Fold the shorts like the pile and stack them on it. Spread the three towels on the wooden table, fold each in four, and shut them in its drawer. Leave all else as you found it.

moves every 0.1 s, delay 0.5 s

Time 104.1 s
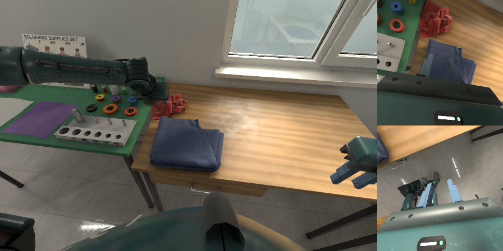C546 R591591291499600503598501480036e635542229 L473598376509582557599497489037e405529309 E509546

hold
B501500500
B508499500
B522498500
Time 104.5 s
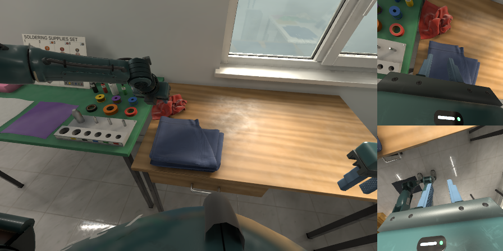C546 R593591288500600500599500485036e635541226 L473598378509582556599500484037e407529310 E509546

B536497501
R501501503 B548496501
B554495501
B556495501
L500500500 B553495501
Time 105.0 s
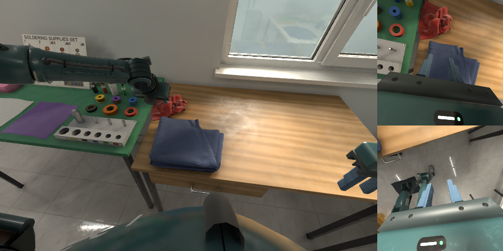C546 R593591289500600500599500485036e636541227 L473598378509582556599500485037e407529311 E509546

B545496501
B534497500
B520498500
hold
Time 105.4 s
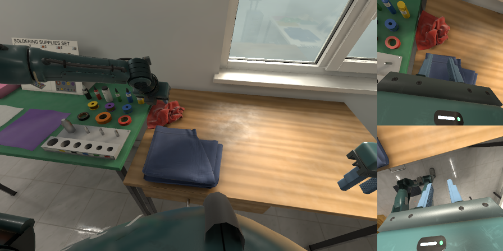C546 R593591288500600500599500485036e635541227 L473598378509582556599500485037e407529310 E509546

hold
hold
hold
hold
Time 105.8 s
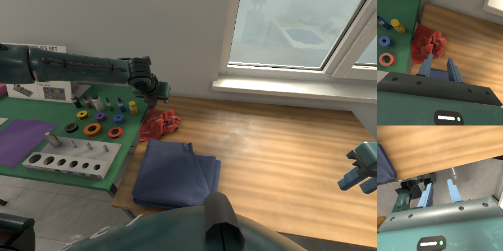C547 R593591288500600499599500485036e635541226 L473599378509583556599500485037e407529310 E509546

hold
hold
L495500500499496499500
L490501501497492498500
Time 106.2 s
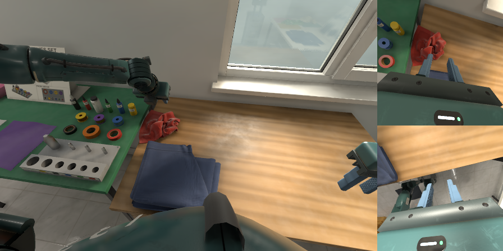C546 R593591289500600500599500485036e635541227 L473598378509582556599500485037e407529311 E509546

L485502501496489496500
L483503501496486495500
L483503502496485495500
L483504502495485496500
